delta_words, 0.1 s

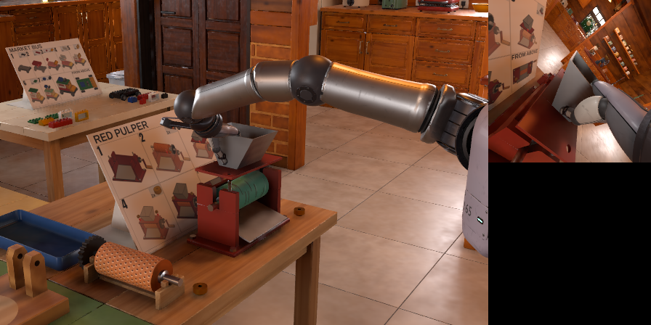R -40 456 1388, 12 98 17, 59 -20 78, 0, tips 13 37 103, 18 45 106, 7 47 106, -10 50 102. Base. Camera 656, 0 32 95, 100 -1 0

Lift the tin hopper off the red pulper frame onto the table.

R up 20 near 1 tipaway 0t507537472i497474486m500499496r500500499 B500500500
